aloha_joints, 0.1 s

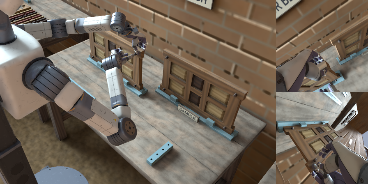R joints 29 30 -41 119 19 -52 -80, 596 -76 278, 99 -6 -16, -1 90 -43, 23, tips 15 28 124, 24 66 125, 6 66 125, -10 40 66, -21 39 59. L joints 73 3 -68 71 40 -77 60, 664 -92 284, -1 -14 -99, -100 7 0, 20, tips 17 -33 124, 22 -67 126, 4 -67 127, -13 -68 121, -27 -68 109. Torso joints 740. Base. Camera -273 -920 1098, 56 50 -66, 67 -74 1
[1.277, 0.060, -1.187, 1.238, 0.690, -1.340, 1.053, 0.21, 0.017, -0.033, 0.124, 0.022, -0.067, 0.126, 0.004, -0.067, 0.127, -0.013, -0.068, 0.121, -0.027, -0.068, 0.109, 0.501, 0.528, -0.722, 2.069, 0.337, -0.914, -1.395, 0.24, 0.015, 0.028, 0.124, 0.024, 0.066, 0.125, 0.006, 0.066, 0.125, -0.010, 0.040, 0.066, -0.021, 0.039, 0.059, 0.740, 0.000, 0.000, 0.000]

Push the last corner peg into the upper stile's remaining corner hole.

[1.270, 0.074, -1.188, 1.235, 0.691, -1.345, 1.049, 0.05, 0.020, -0.063, 0.109, 0.021, -0.048, 0.120, 0.004, -0.055, 0.123, -0.013, -0.065, 0.120, -0.027, -0.068, 0.109, 0.487, 0.527, -0.724, 2.115, 0.314, -0.951, -1.376, 0.24, 0.015, 0.028, 0.124, 0.024, 0.066, 0.125, 0.006, 0.066, 0.125, -0.010, 0.040, 0.066, -0.021, 0.039, 0.059, 0.740, 0.000, 0.000, 0.000]
